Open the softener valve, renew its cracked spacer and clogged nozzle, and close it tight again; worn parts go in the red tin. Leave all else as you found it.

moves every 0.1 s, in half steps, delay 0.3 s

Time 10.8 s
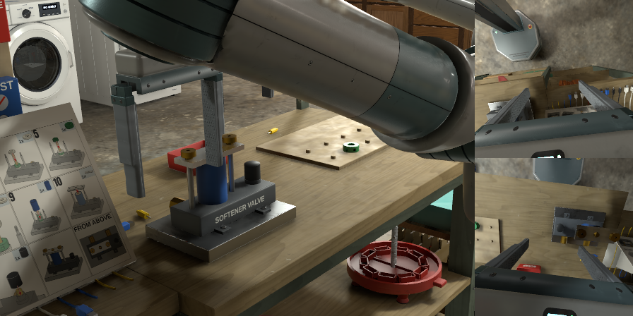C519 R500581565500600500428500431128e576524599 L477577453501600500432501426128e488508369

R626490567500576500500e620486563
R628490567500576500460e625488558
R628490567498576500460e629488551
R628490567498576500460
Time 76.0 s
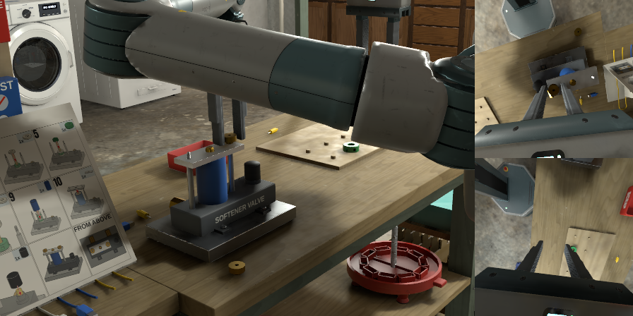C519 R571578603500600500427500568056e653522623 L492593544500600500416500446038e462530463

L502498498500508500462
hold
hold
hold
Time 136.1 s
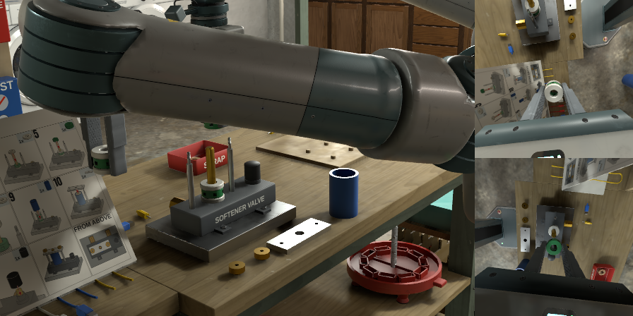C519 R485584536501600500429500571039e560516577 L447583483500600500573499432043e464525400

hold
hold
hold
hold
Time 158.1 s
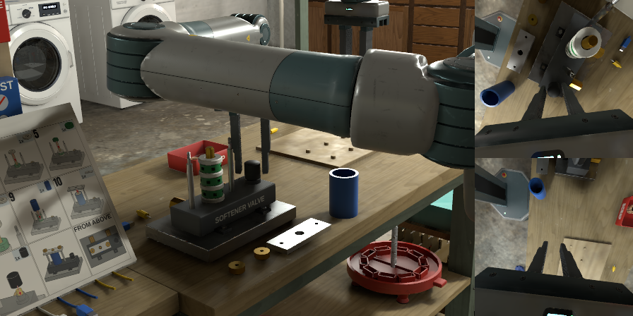C519 R559582596500600499427501569032e639520622 L502612554500600500401500513031e466542477

L500496498500484500500
L500496498500462500500
L500496498500426500500e500490498
L500496498500390500500
L500496498500364500500
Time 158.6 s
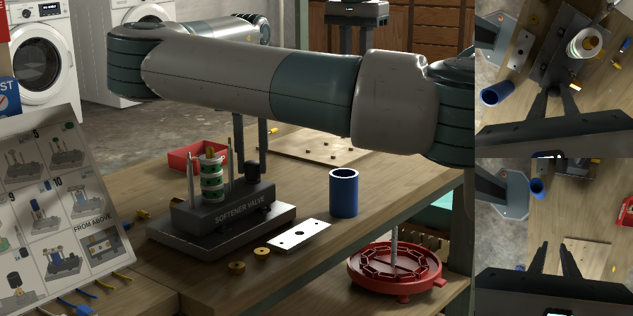C519 R559582596500600499427501569032e639520622 L502612554500600500400500510031e466542477

L500496498500352500500
L500496498500348500500
L498496498500348500500e502486500
L498496498500348500500
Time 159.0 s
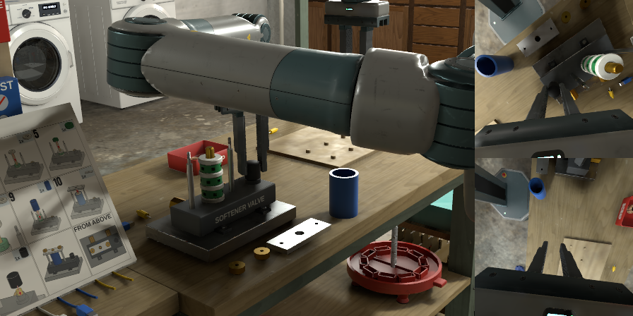C519 R559582596500600499427501569032e639520622 L502612554500600500411500455031e466540477

L499496496500346500500
L499496496500346500500
L499496496500346500500e502482498
L499496496500346500500
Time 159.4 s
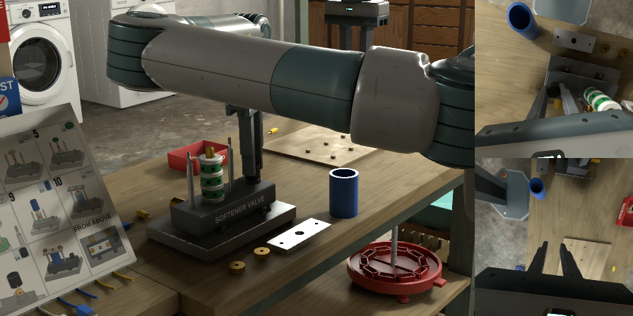C519 R559582596500600499427501569032e639520622 L503612555500600500471500404031e466538477

L499496496500346500500
L499496496500346500500
L499496494500346500500e504482501
L499496494500346500500
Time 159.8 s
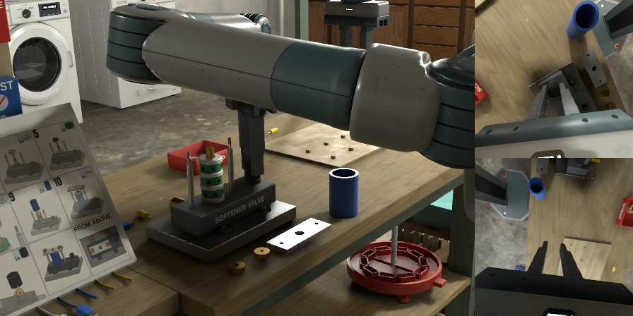C519 R559582596500600499427501569032e639520622 L503612555500600500551500414031e467535477

L499496494500346500500
L499496494500346500500
L499496494500346500500e506476501
L501496494500346500500
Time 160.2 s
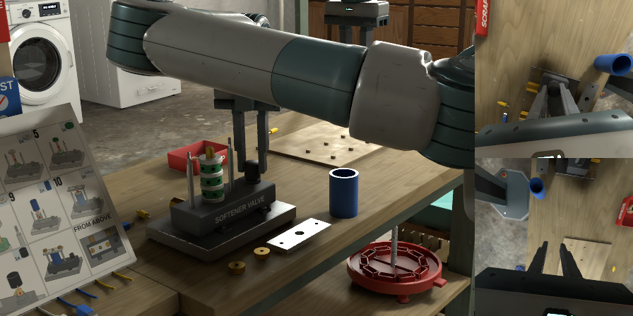C519 R559582596500600499427501569032e639520622 L502612555500600500598500479031e467533478

L501496494500346500500
L501496494500346500500
L501496494500346500500
L501496494500348500500e509474504
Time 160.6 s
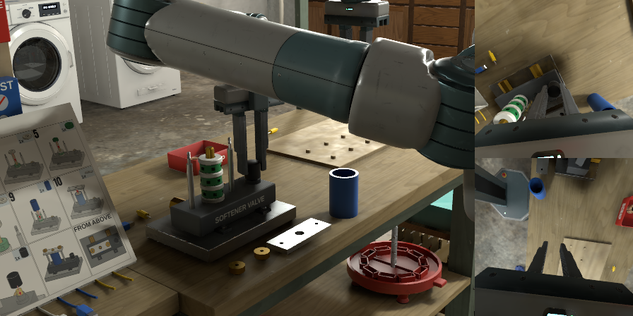C519 R559582596500600499427501569032e639520622 L502612555500600500582500558031e468529478

L503496494500348500500
L503496494500346500500
L503498496500354500500
L503498496500392500500
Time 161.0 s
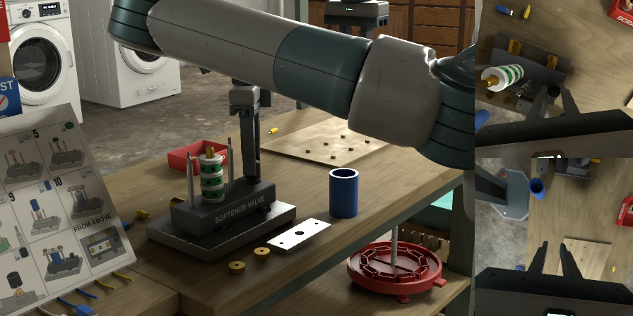C519 R559582596500600499427501569032e639520622 L502612555500600500513500599031e469526478

L503498496500436500500
hold
hold
hold
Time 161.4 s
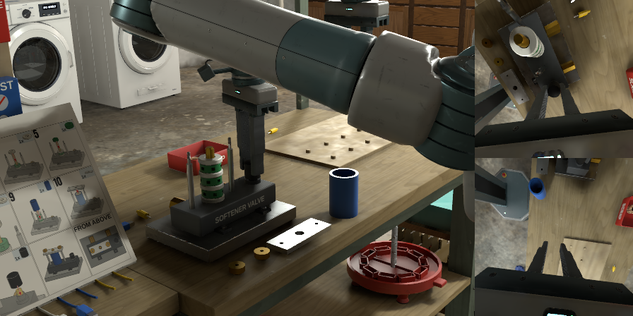C519 R559582596500600499427501569032e639520622 L502612554500600500445500584031e471521478

hold
L503498496500500500513
hold
hold
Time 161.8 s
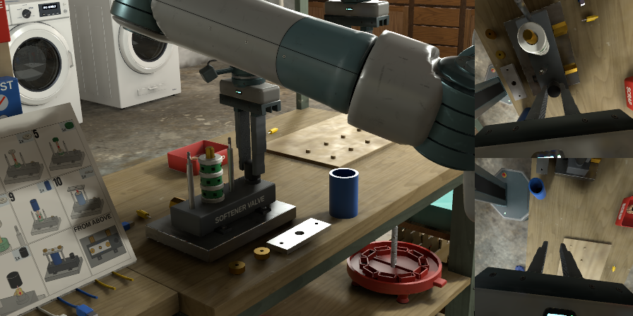C519 R559582596500600499427501569032e639520622 L502612554500600500439500579031e471521479

hold
L498498498502508500500
L498498498502544500500
L500498498500586500500e494516499
L501498496500622500500
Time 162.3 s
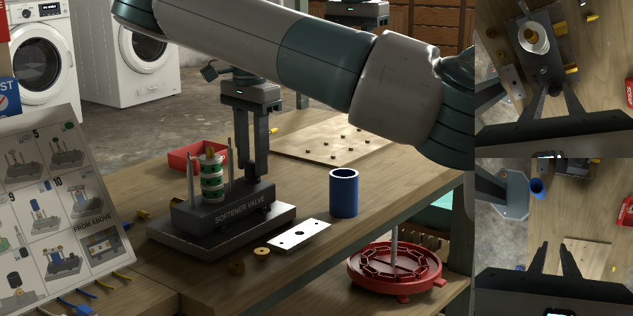C519 R559582596500600499427501569032e639520622 L502612554500600499439500579044e471521479

L500498498500638500500
L500498498500644500500
L501500496500646500500
L500498498500646500500
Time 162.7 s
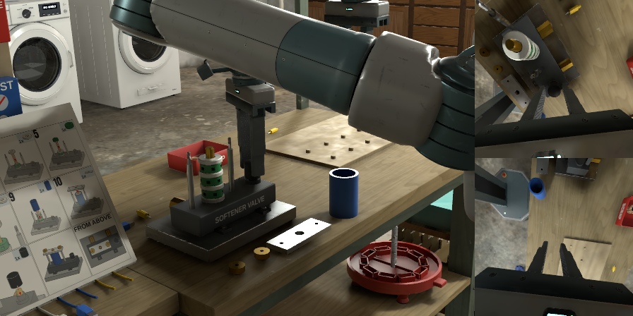C519 R559582596500600499427501569032e639520622 L502612554500600500470500595044e471522478

L501500496500646500500e494526501
L500498498500646500500
L500498498500646500500
L500498498502646500500
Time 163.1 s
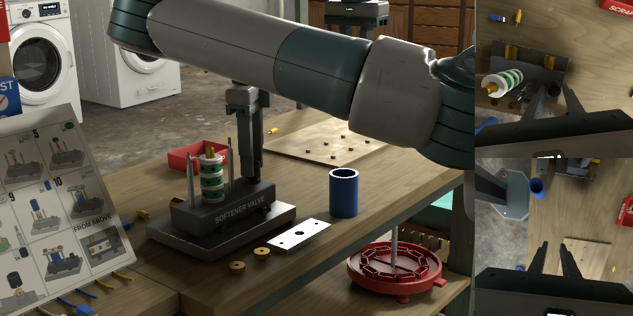C519 R559582596500600499427501569032e639520622 L502612554500600500545500589044e469527478

L500498498500646500500
L501498496500646500500e494522499
L501500496500646500500
L500498498500646500500
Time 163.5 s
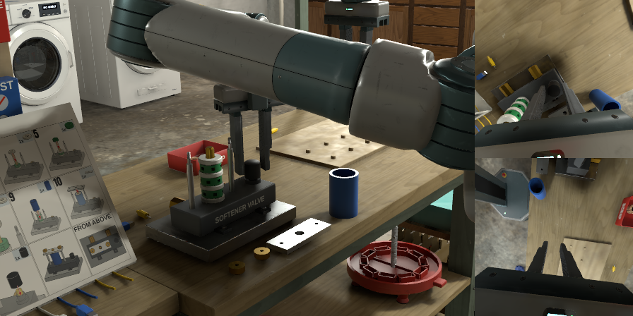C519 R559582596500600499427501569032e639520622 L502612554500600500595500532044e468530478

L500498498500646500500e496518499
L500498498500646500500
L500498498500646500500
L501498496500646500500
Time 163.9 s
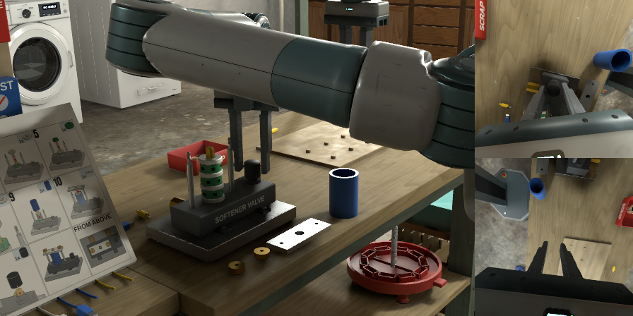C519 R559582596500600499427501569032e639520622 L502612554500600500589500455044e467533477

L501500496500646500500e499516504
L501498496500648500500
L500500498500648500500
L500498498500646500500
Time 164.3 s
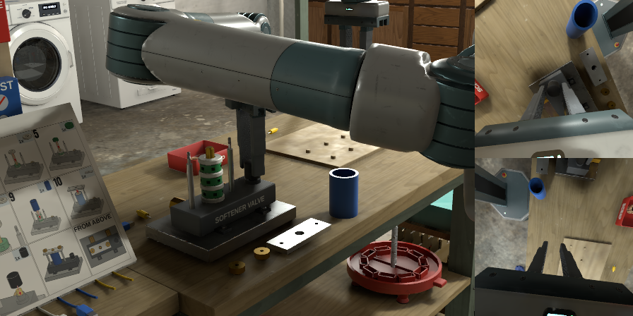C519 R559582596500600499427501569032e639520622 L502612554500600500532500405044e467536477

L500498498500646500500
L500498498500646500500
L500498498500646500500e500510502
L501500496500646500500
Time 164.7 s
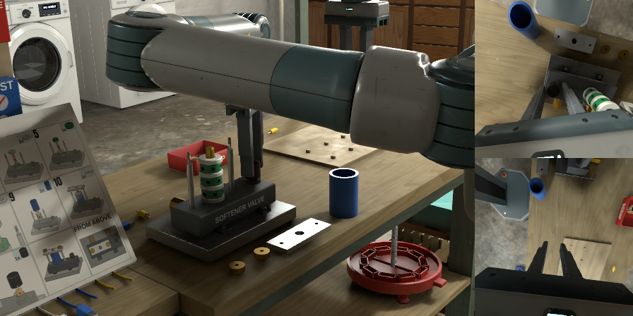C519 R559582596500600499427501569032e639520622 L502612554500600500455500411044e466538477

L500498498500640500500
L501498496500604500500
L500498498
hold
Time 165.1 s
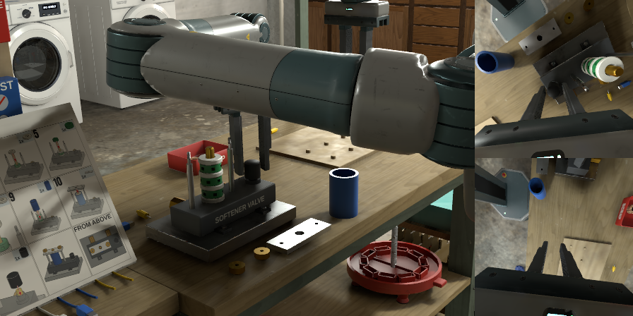C519 R559582596500600499427501569032e639520622 L502612554500600500405500468044e466540477

L500498498502508500460
L502498498502502500460
L503498496500500500460
L501498496500500500500
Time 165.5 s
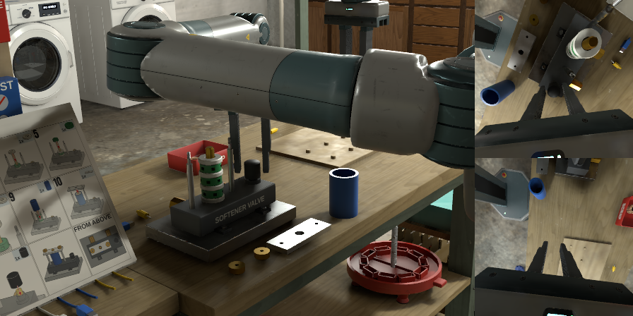C519 R559582596500600499427501569032e639520622 L502612554500600500401500512044e466541477

L500498498500498500500
L501498496500484500500
L500496498500462500500
L500496498500424500500
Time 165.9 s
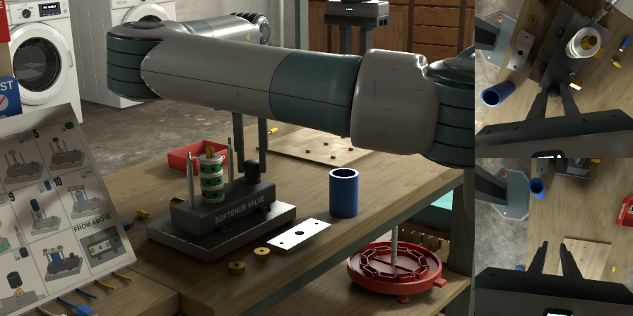C519 R559582596500600499427501569032e639520622 L502612554500600500401500513031e466541477

L500496498500390500500e502486500
L500496498500366500500
L500496498500354500500
L500496498500348500500
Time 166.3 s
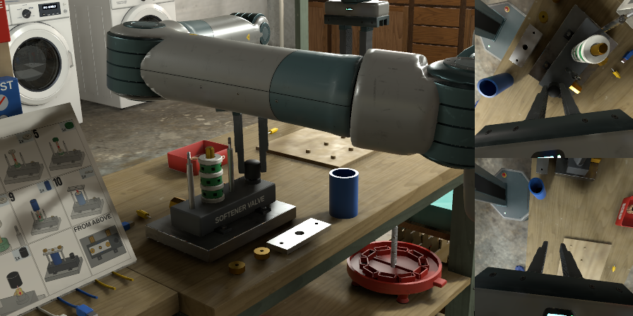C519 R559582596500600499427501569032e639520622 L502612554500600500401500490031e466541477

L499496496500346500500
L499496496500346500500
L499496496500346500500e504484503
L499496496500346500500
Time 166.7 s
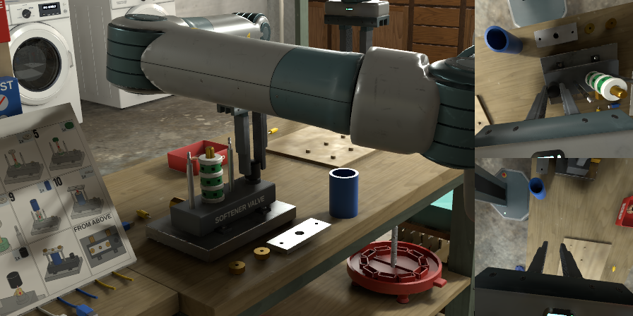C519 R559582596500600499427501569032e639520622 L502612555500600500436500423031e466539477

L499496496500346500500
L499496496500346500500
L499496496500348500500e504480501
L499496496500348500500
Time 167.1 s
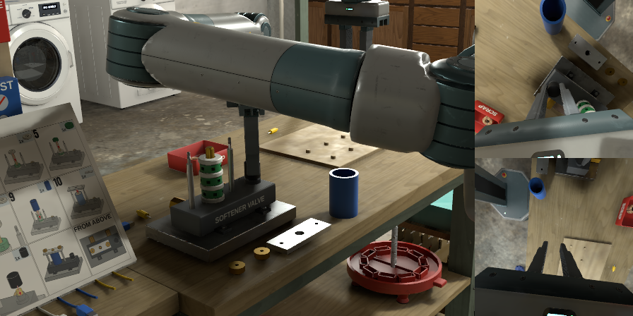C519 R559582596500600499427501569032e639520622 L503612555500600500513500401031e466537477

L499496494500346500500
L499496494500346500500
L499496494500346500500
L499496494500346498500e506482503
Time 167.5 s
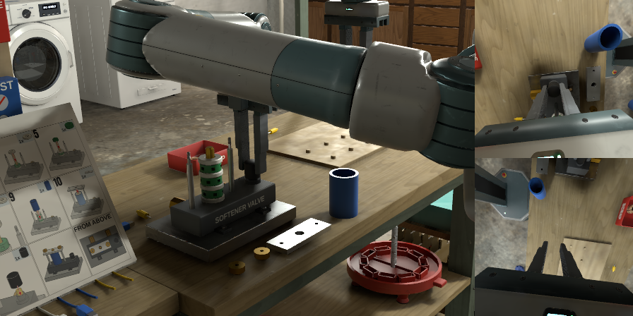C519 R559582596500600499427501569032e639520622 L502612555500600500581500441031e467534477

L501496494500346498500
L501498494500346498500
L501498494500346500500
L501498494500346500500e507476503
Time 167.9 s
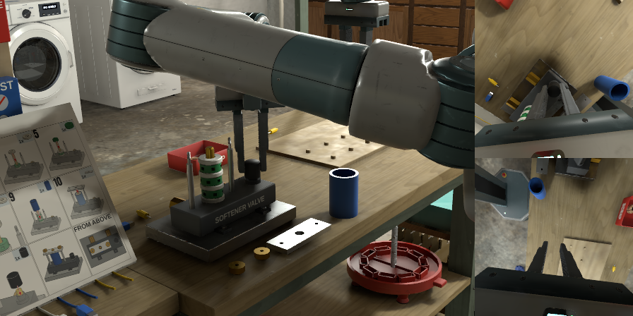C519 R559582596500600499427501569032e639520622 L502612555500600500598500520031e468531478

L501498494500346498500
L501498494500346498500
L501498494500346500500
L503498494500346500500e511472504
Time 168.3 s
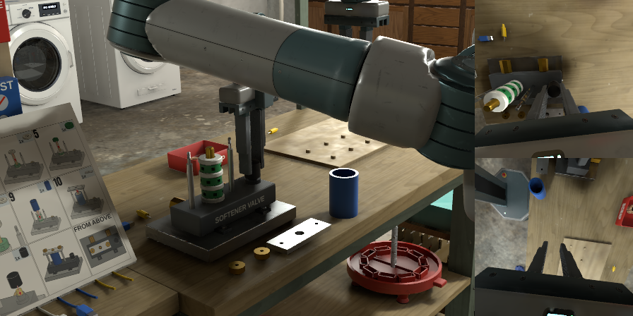C519 R559582596500600499427501569032e639520622 L502612555500600500552500585031e469528478

L503498496500354500500
L503498496500392500500
hold
hold
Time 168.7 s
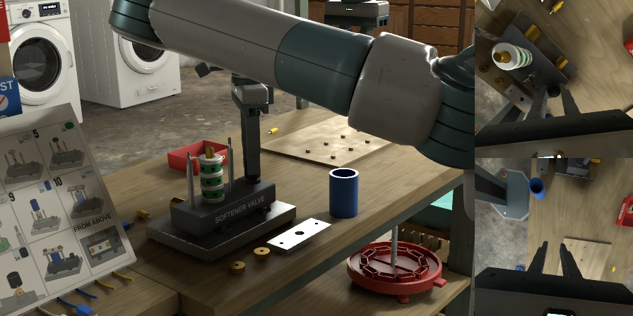C519 R559582596500600499427501569032e639520622 L502612555500600500473500596031e470523478

hold
hold
hold
L501498496500500500513
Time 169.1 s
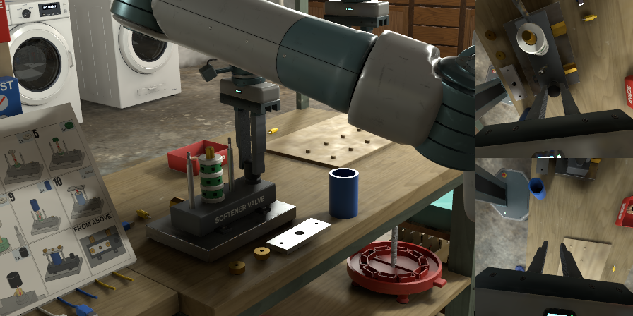C519 R559582596500600499427501569032e639520622 L502612554500600500440500580031e471520478

hold
hold
hold
L500498498502506500500
L500498498502544500500
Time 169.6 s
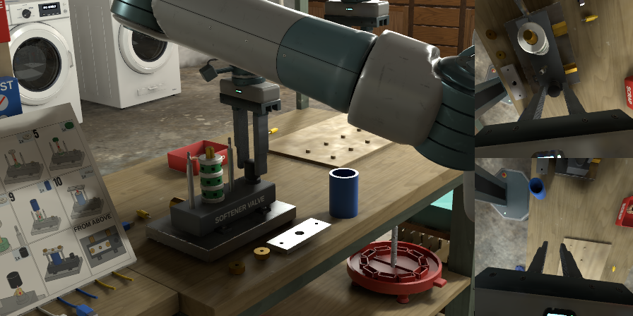C519 R559582596500600499427501569032e639520622 L502612554500600499440500580044e471520479

L500498498500590500500
L501498496500626500500
L500498498500644500500e490530500
L501500496500650500500
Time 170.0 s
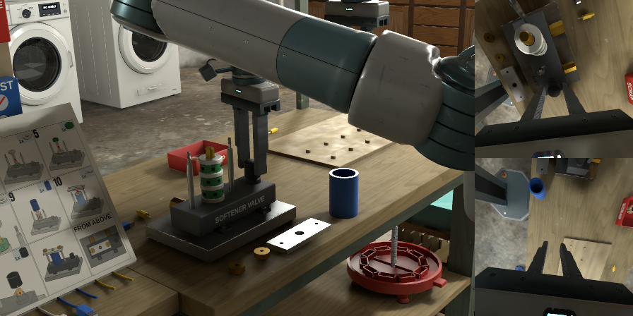C519 R559582596500600499427501569032e639520622 L502612554500600500448500586044e471521478

L500498498500652500500
L500500498500654500500
L500498498500654500500
L500498498502654500500e494524499
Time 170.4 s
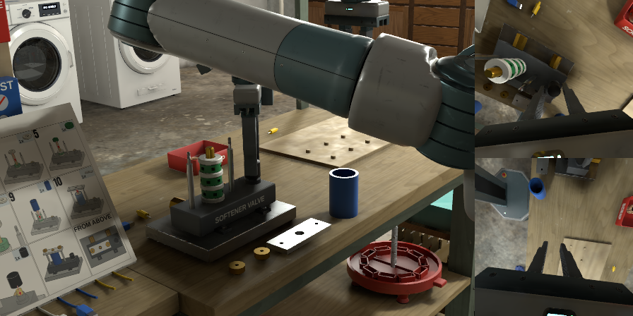C519 R559582596500600499427501569032e639520622 L502612554500600500521500598044e470525478

L500498498502654500500
L501498496500652500500
L501498496500652500500
L501498496500652500500
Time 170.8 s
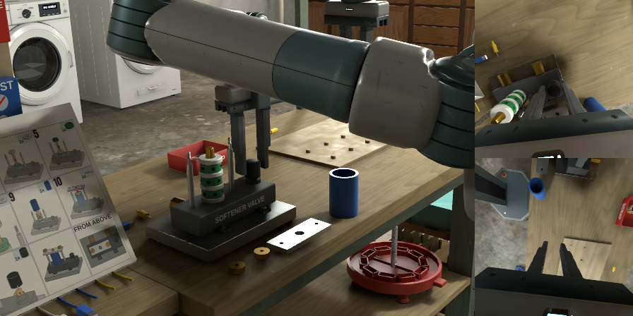C519 R559582596500600499427501569032e639520622 L502612554500600500586500551044e468529478

L500500498500646500500e496522501
L500498498500608500500
L500498498500564500500
hold
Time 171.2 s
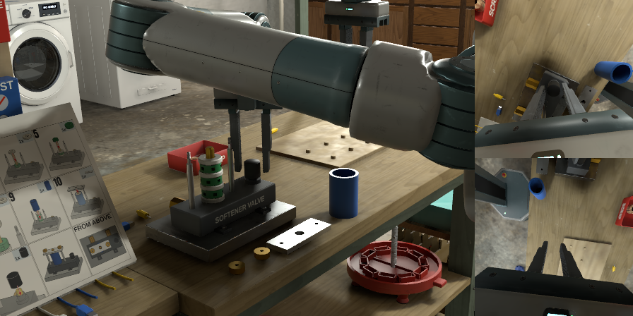C519 R559582596500600499427501569032e639520622 L502612554500600500596500472044e467532477

L500498498500510500460
L500500498500502500460
L501500496500500500469
hold
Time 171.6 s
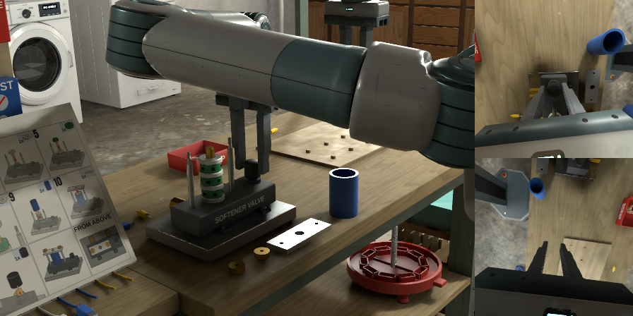C519 R559582596500600499427501569032e639520622 L502612554500600500579500439041e467534477

L501498496500496500500
L501496496500484500500
L501494496500464500500
L501494496500428500500
L501494496500394500500
L500494498500370500500e506480503
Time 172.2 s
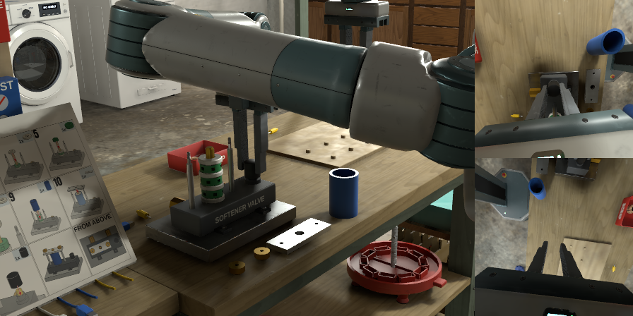C519 R559582596500600499427501569032e639520622 L502612554500600500580500440031e467534477

L500494498500358500500
L500494498500354500500
L500494498500354500500
L500494498500354500500e507476503
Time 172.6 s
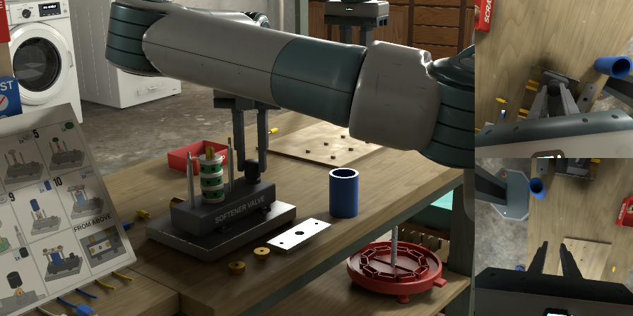C519 R559582596500600499427501569032e639520622 L502612554500600500599500483031e467532477

L500494498500354500500
L498494498500352500500
L499494496500352500500
L499494496500352500500
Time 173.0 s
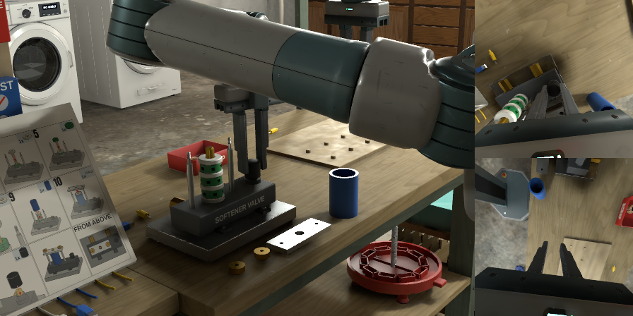C519 R559582596500600499427501569032e639520622 L502612554500600500582500557031e468529478

L499494496500352500500e511472504
L499494496500354500500
L499494496500360500500
L499496496500396500500
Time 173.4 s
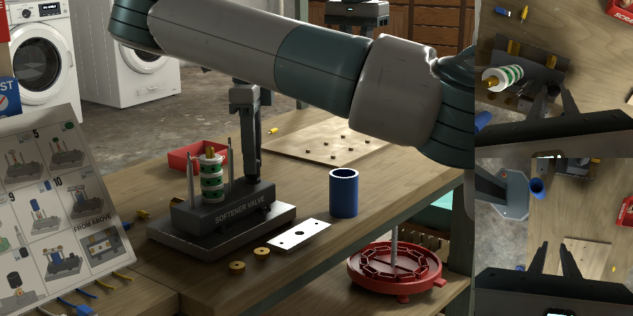C519 R559582596500600499427501569032e639520622 L503611555500600500517500599031e469525478

hold
hold
hold
L501498496
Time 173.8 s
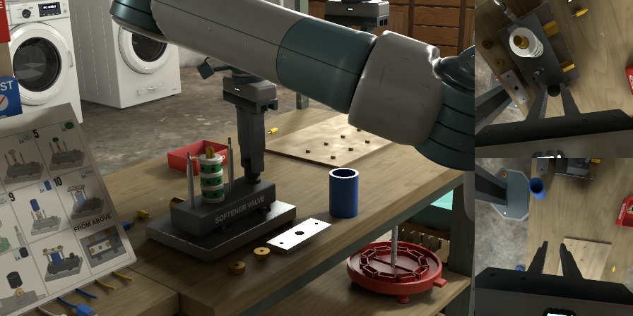C519 R559582596500600499427501569032e639520622 L502611555500600500446500584031e471520478

hold
hold
L501478496
L501454496
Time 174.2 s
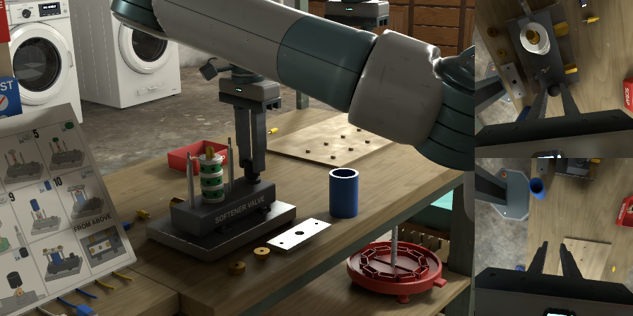C519 R559582596500600499427501569032e639520622 L502611555500600500437500578031e471520478

L499422496
R499498494 L499396496500498500500
R485502485 L496376491500496500500
R467506471 L490370480500494500500
R440514452 L470388452500492500500
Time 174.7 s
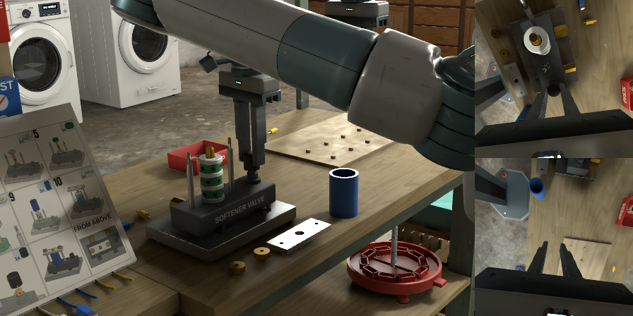C519 R559582596500600499427501569032e639520622 L502606554500600500437500578031e472517477

R417520435 L450416421500490500500
R399524420e376494477 L430450395500488500500e470480390
R388526414e367494469 L421474381500490500500e466494378
R386528411e365496460 L418488377498490500500
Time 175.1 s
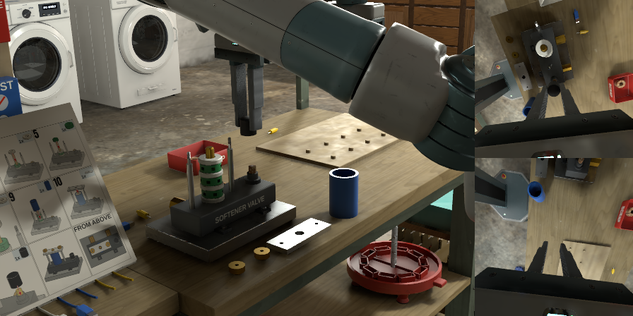C519 R555583593500600499427501569032e634520622 L501587552500600500435500576031e473508472

R388528412 L418494375498490500500
R388528412 L418496375498490500500
R388528412 L420496375500490500500
R386528411 L419498377500490500500
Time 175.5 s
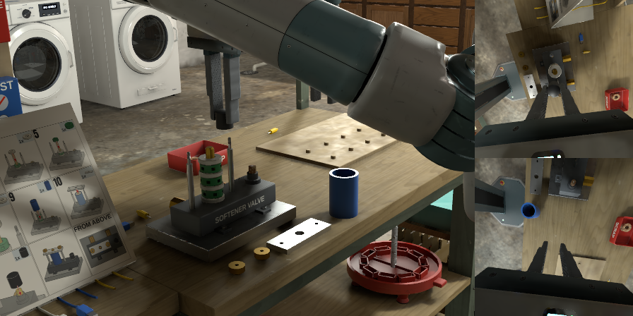C519 R538587581501600500427501569032e615518618 L489581536500600500431500572031e468505453

R388530412 L425500382500490500500
R392532416e383520429 L439508405498492500500e495526409
R400538424e395520429 L458514433
R427544443e421526446 L478514463
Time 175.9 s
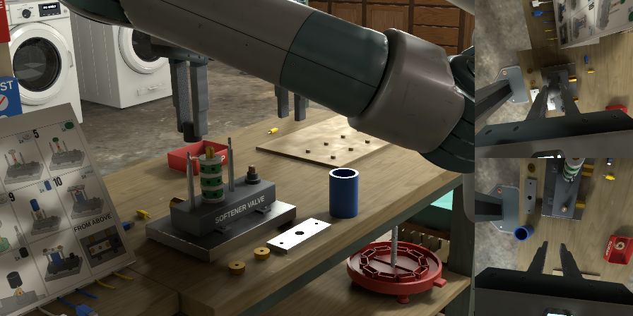C519 R520591568501600500427501569032e594520609 L476581517500600501427500568031e464509432

R457546467 L493508482498498502500
R482536486
L502498498
hold
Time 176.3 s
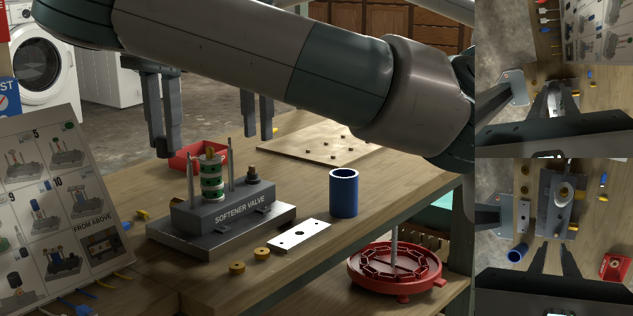C519 R504597556501600500427501569032e577522599 L467583504501600500425500566031e463513419

hold
hold
hold
hold
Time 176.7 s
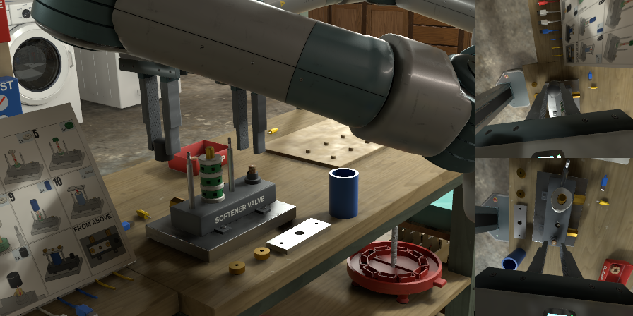C519 R502602554501600500427501569032e574525597 L467583504500600500424500566031e463513418

hold
hold
L504498501
R506498501 L506498503
hold
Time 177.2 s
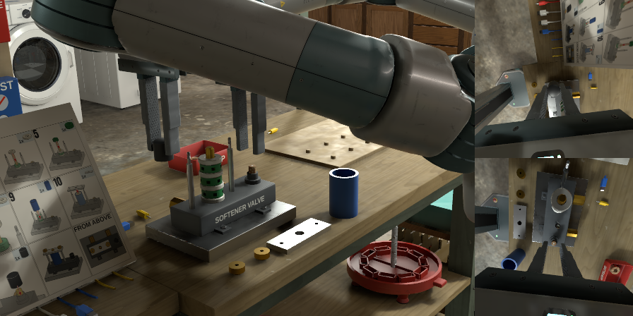C519 R501602554500600500427501569032e574525597 L466583503500600500424500565031e463513418

R506498503
L506496501
hold
hold
hold
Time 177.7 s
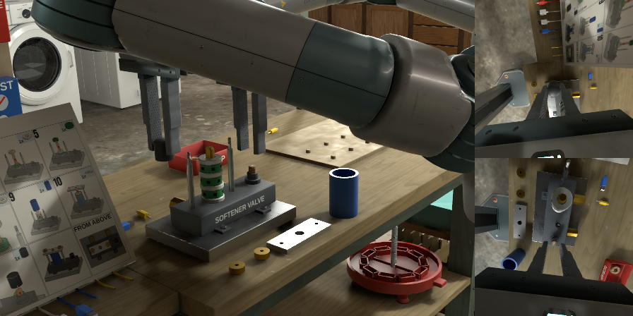C519 R502602554500600500427501569032e575525598 L467583504500600500424500565031e463513419

R504512501
R504526501502498502500
R504544501
R504550501
R504546501
